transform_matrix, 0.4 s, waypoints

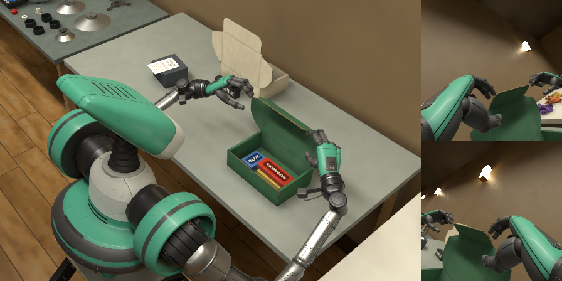R 610 -143 1019, 38 84 -40, 40 24 89, 45, tips 14 19 124, 24 81 125, 7 76 125, -10 40 64, -21 40 57. L 612 139 1024, 35 -85 -38, -38 25 -89, 41, tips 15 -19 124, 24 -75 125, 6 -75 125, -10 -41 63, -22 -40 57. Base. Camera -352 -783 2066, 49 55 -68, 75 -66 1
right matrix: -0.836 0.397 0.380 0.610 0.494 0.240 0.836 -0.143 0.240 0.886 -0.396 1.019; gripper: 0.045; thumb: 0.014 0.019 0.124; index: 0.024 0.081 0.125; middle: 0.007 0.076 0.125; ring: -0.010 0.040 0.064; little: -0.021 0.040 0.057
left matrix: -0.857 -0.377 0.350 0.612 -0.458 0.247 -0.854 0.139 0.236 -0.893 -0.384 1.024; gripper: 0.041; thumb: 0.015 -0.019 0.124; index: 0.024 -0.075 0.125; middle: 0.006 -0.075 0.125; ring: -0.010 -0.041 0.063; little: -0.022 -0.040 0.057
base: 0.000 0.000 0.000

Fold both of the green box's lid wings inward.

right matrix: -0.676 0.726 0.130 0.639 0.488 0.308 0.816 -0.182 0.552 0.615 -0.563 1.022; gripper: 0.043; thumb: 0.015 0.018 0.124; index: 0.024 0.077 0.125; middle: 0.006 0.076 0.125; ring: -0.010 0.040 0.066; little: -0.021 0.039 0.059
left matrix: -0.700 -0.707 0.101 0.642 -0.456 0.334 -0.825 0.175 0.549 -0.623 -0.556 1.026; gripper: 0.043; thumb: 0.015 -0.018 0.124; index: 0.024 -0.076 0.125; middle: 0.006 -0.076 0.126; ring: -0.010 -0.041 0.065; little: -0.022 -0.040 0.059
